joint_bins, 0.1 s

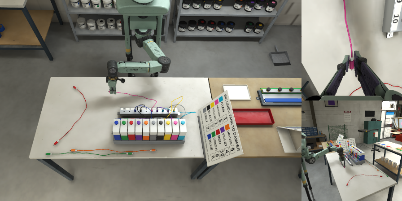R joints -28 100 75 109 -98 -95 15, 659 -230 68, 12 -9 -99, 98 -12 13, 12. Torso joints 610. Base. Camera 1550 -20 1434, -51 4 -86, 3 100 3

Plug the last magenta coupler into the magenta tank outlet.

114 130 122 141 140 130 130 1 128 128 128 128
